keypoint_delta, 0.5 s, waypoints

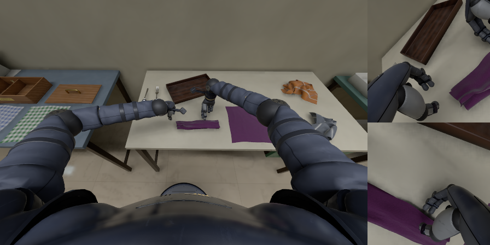R 133 645 455, -3 76 -65, 3 65 76, 25, tips 15 27 125, 23 67 126, 6 67 126, -10 40 66, -22 39 59. L -73 597 433, 0 100 0, -17 0 -99, 30, tips 15 -24 124, 23 -69 126, 6 -69 126, -10 -40 66, -21 -39 60. Base. Head 0 57. Camera 1523, 0 84 54, 100 0 0

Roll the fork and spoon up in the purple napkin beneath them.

R500512496500498497501504504t500500500i500500500m500500500r500500500l500500500 L500500500t500500500m500500500l500500500 B500500500
